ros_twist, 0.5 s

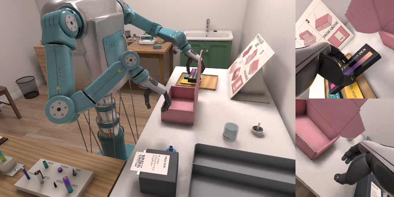R 378 -200 133, -7 -1 -100, 99 11 -7, 44, tips 15 17 124, 21 76 125, 4 76 125. L 491 252 103, 1 0 -100, -100 6 -1, 43, tips 15 -16 125, 21 -74 125, 4 -74 125. Base. Camera 563 -822 553, -29 81 -50, 95 30 -6

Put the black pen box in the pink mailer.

right_twist: {linear: {x: 0.000, y: 0.000, z: 0.000}, angular: {x: 0.00, y: 0.00, z: 0.00}}
right_gripper: {position: 0.044}
right_thumb: {thumb_x: 0.000, thumb_y: 0.000, thumb_z: 0.000}
right_index: {index_x: 0.000, index_y: 0.000, index_z: 0.000}
right_middle: {middle_x: 0.000, middle_y: 0.000, middle_z: 0.000}
left_twist: {linear: {x: -0.076, y: -0.206, z: 0.032}, angular: {x: 0.00, y: -0.01, z: 0.02}}
left_gripper: {position: 0.029}
left_thumb: {thumb_x: 0.000, thumb_y: 0.000, thumb_z: 0.000}
left_index: {index_x: 0.000, index_y: 0.000, index_z: 0.000}
left_middle: {middle_x: 0.000, middle_y: 0.000, middle_z: 0.000}
cmd_vel: {linear: {x: 0.000, y: 0.000}, angular: {z: 0.000}}
